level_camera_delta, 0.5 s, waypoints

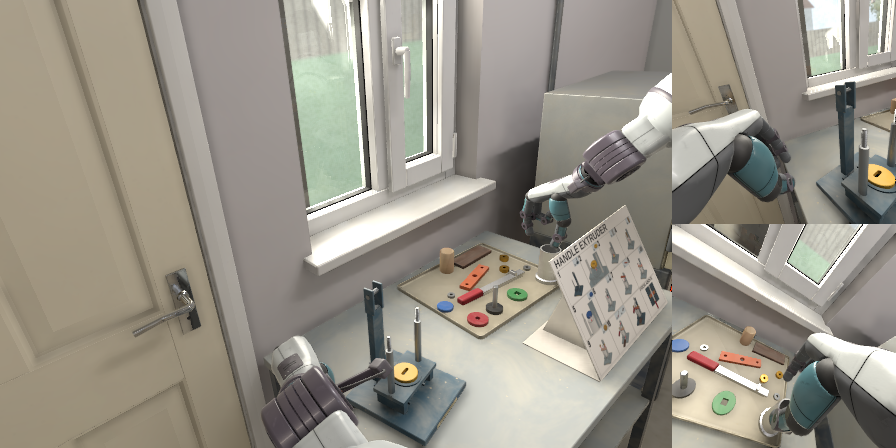R 450 519 953, -2 100 4, -45 -4 89, 33, tips 21 21 153, 21 94 155, 9 54 93. L -79 547 551, 16 88 45, 56 30 -77, 20, tips 22 -38 153, 30 -78 154, 6 -78 155. Base. Camera 663, -4 42 91, 100 9 0

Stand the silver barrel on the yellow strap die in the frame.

R537514519498506498499t500500500i500500500m500500500 L500500500t500500499i500499500m499500500 B500500500
